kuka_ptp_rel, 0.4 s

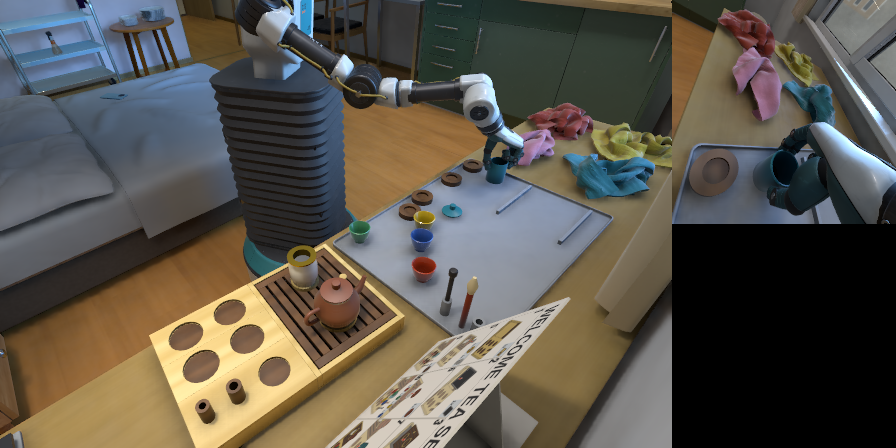R joints 57 -4 47 14 -65 -28, 710 -139 56, 0 0 -100, 88 48 0, 44, tips 15 17 124, 24 76 125, 6 76 125, -10 40 64, -21 40 57. Torso joints 261. Base. Camera 597 -1175 631, -27 72 -63, 95 32 -4

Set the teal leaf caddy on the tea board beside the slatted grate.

PTP_REL {A1 0.97, A2 -0.44, A3 3.98, A4 -1.06, A5 -4.98, A6 1.07}
GRIP(28.2)
SET_thumb({thumb_x 0.0, thumb_y 1.1, thumb_z -0.2})
SET_index({index_x -0.2, index_y -2.5, index_z -0.3})
SET_middle({middle_x 0.0, middle_y -2.3, middle_z -0.3})
SET_ring({ring_x 0.1, ring_y -0.1, ring_z -3.2})
SET_little({little_x 0.8, little_y 1.1, little_z -1.5})
